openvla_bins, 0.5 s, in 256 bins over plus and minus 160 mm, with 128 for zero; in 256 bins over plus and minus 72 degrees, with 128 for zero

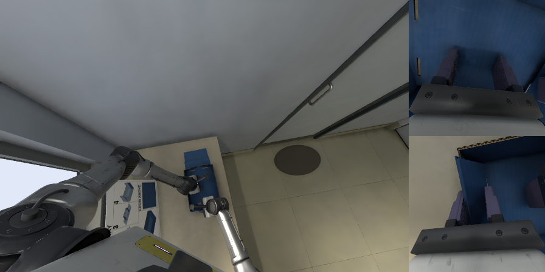R -13 402 867, -48 39 79, -20 -92 34, 28. L -33 293 934, 36 24 90, 27 90 -35, 60. Base. Head 23 69. Camera 997, 0 -36 -93

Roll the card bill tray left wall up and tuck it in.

128 129 126 128 128 128 38 128 128 128 128 128 128 163 128 128 128 128 128
